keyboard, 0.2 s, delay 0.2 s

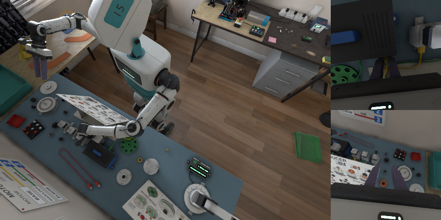R -729 725 552, -26 75 -61, -92 0 39, 36. L -446 1068 250, 0 100 0, -86 0 51, 15. Base. Camera 1100, 1 91 42, 100 -1 0

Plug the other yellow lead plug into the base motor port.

L> a2 f1 s4 k1 x15
